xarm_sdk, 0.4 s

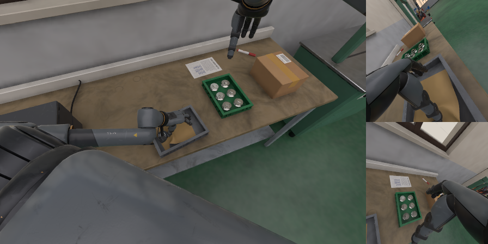R 583 65 1265, 0 0 -100, 100 0 0, 96, tips 17 -13 122, 29 106 123, 6 107 125, -18 107 121. L 433 191 882, 9 -5 -99, -84 53 -10, 96, tips 17 13 122, 29 -106 124, 6 -107 125, -18 -107 121. Camera 112 28 1546, 47 21 -86, 41 -91 0
right.set_servo_cartesian([583.2, 64.7, 1265.5, -179.9, 0.0, 90.1])
right.set_gripper_position(850)
right.move_thumb(16.8, -12.7, 121.9)
right.move_index(29.1, 106.0, 123.5)
right.move_middle(5.6, 107.0, 124.6)
right.move_ring(-18.0, 106.8, 121.1)
left.set_servo_cartesian([433.3, 191.5, 881.8, -174.3, 0.3, -122.0])
left.set_gripper_position(850)
left.move_thumb(16.7, 12.5, 122.0)
left.move_index(29.0, -105.7, 123.5)
left.move_middle(5.6, -107.1, 124.7)
left.move_ring(-18.0, -106.7, 120.9)

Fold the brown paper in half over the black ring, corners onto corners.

right.set_servo_cartesian([583.5, 64.5, 1265.3, -180.0, 0.0, 90.1])
right.move_index(29.1, 105.9, 123.5)
left.set_servo_cartesian([407.6, 184.3, 874.2, -171.8, 0.4, -119.9])
left.move_thumb(16.9, 12.2, 122.2)
left.move_index(29.4, -105.8, 123.5)
left.move_middle(5.6, -107.4, 124.7)
left.move_ring(-17.7, -106.1, 121.1)
